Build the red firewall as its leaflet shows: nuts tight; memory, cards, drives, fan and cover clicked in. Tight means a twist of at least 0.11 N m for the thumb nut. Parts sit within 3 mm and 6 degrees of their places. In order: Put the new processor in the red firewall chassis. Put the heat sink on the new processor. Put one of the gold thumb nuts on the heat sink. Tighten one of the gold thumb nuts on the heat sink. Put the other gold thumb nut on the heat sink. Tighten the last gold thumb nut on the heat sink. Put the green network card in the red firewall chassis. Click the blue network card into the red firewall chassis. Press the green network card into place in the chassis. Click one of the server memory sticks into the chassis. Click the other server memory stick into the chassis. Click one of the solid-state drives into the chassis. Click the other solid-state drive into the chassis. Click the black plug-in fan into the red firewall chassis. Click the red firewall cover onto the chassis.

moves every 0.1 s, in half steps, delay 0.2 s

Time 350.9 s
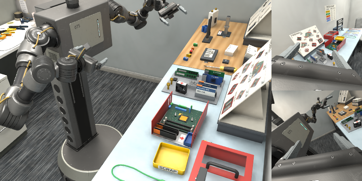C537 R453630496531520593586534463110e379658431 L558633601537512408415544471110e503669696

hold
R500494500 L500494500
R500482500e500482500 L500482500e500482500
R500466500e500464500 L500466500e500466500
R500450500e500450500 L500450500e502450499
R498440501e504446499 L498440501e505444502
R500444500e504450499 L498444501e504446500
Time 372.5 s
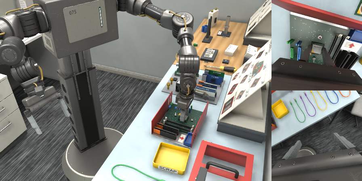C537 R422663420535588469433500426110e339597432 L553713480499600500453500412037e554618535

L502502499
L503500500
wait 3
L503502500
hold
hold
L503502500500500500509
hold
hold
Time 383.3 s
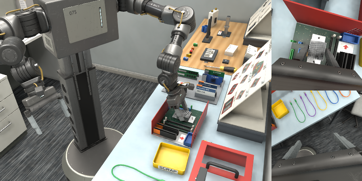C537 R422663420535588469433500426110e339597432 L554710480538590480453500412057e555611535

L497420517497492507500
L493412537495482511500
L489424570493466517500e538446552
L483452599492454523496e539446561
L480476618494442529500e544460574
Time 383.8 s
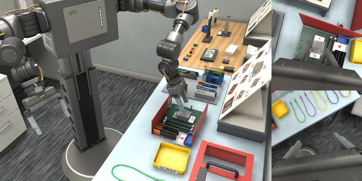C537 R422663420535588469433500426110e339597432 L553695484536591480460496409057e559603539

L479492624493436532500e544482582
L477504625496430532496e544504589
L477508625498428531500e543512597
L477516625501428532496e537514599
L477524625504428529500
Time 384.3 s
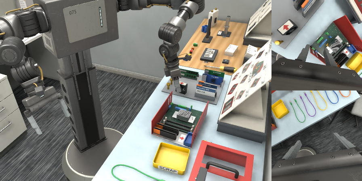C537 R422663420535588469433500426110e339597432 L548690512521597489510486401049e569596557

L476530621506434525496
L477538615505440521500
L484548593506454515496
L488548565505468511500
L493534532505484506496
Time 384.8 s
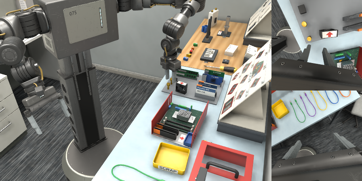C537 R422663420535588469433500426110e339597432 L543697540504600498562496421037e576601580

L497516512
L498502501500500500496
hold
hold
L501516502
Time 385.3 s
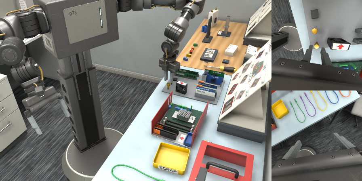C537 R422663420535588469433500426110e339597432 L542703546500600500569500428029e577606587

L501532502
L501538502
L500530500
L500518500e499504496
Le499498496
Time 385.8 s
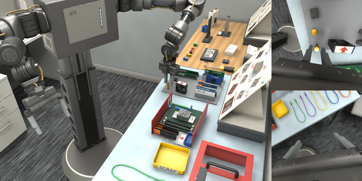C537 R422663420535588469433500426110e339597432 L542708547500600500569500428029e577610587

hold
L500500500500498500497
hold
L500500500
L500500500500500500497
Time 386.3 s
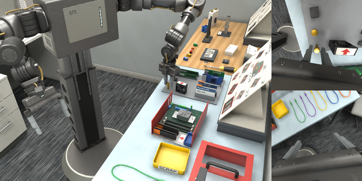C537 R422663420535588469433500426110e339597432 L542710547500600500570500428026e577610586

hold
L500500500500502500497
hold
L500500500500500500497
hold
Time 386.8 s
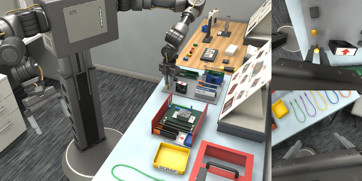C537 R422663420535588469433500426110e339597432 L542710547500600500570500428020e577610586

L500500500500500500497
hold
L500500500500500500497
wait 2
L499480498500498500500
L500458493500494500500
L501434467500480500500
L501424440498464501500
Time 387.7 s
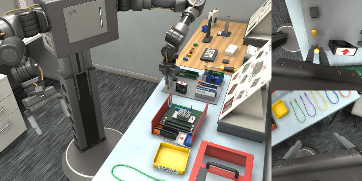C537 R422663420535588469433500426110e339597432 L542709546500600500570500429017e577610586

L502424414500448500500
L503434402500438500500
L503444392500430500500e478456415
L504452386500426500500e470446408
L504462383500424500500e465456407
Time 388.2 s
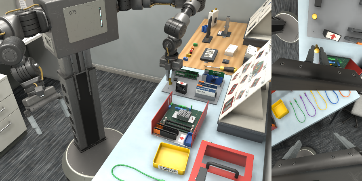C537 R422663420535588469433500426110e339597432 L543693532500600500589500454017e576599576

L503472382500422500500e462472409
L503490382500424500500
L504508383499428498500
L505540395499434498500
L503566412499440498500
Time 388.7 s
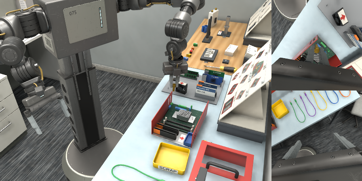C537 R422663420535588469433500426110e339597432 L543684504500600500599500515017e567591554

L502578444498454501500
L502570472497470500500
L503544493499484498500
L501520502499494498500
hold
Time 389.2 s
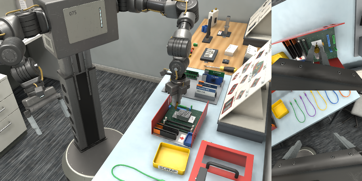C537 R422663420535588469433500426110e339597432 L544698486500600500583500556017e559603539

hold
hold
L500500500500498500494
L500500500500494500500
L500500500500488500500
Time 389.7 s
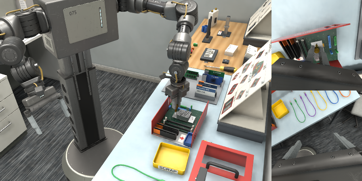C537 R422663420535588469433500426110e339597432 L544700486500600500581500558017e558605539

L500502500500480500500e499500498
L500502500500472500500
L498504501500470500500
L498506501500476500500
L498508501500484500500
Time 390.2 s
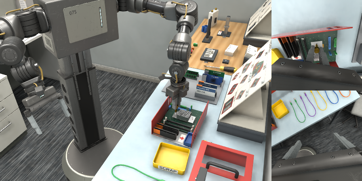C537 R422662420535588469433500426110e339596432 L544700486500600500573500568017e558606539

L500510500500492500500
L500514500
L500514500
L500514500
hold
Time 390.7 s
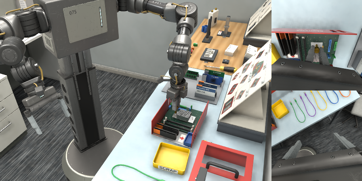C537 R422663420535588469433500426110e339597432 L544703486500600500564500577017e558608539

hold
hold
hold
L500504500500548500500
L500504500500598500500e496480495
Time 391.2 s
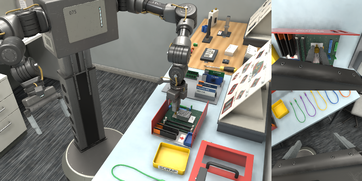C537 R422663420535588469433500426110e339597432 L544704485500600500564500577017e558609538

L500504500500632500500
L500504500500638500500e492466489
L500504500500638500500
L498504501500638500500
L498504501500638500500e488470487
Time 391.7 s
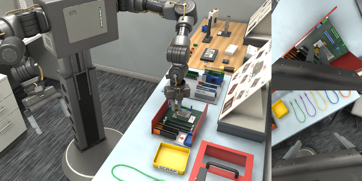C537 R422662420535588469433500426110e339597432 L544704486500600500600500504017e557605537

L498504501500638500500e490480490
L498504501500636500500e494494495
L498504501500636500500e499498498
L498504501500638500500e500504500
L498504501502638499500
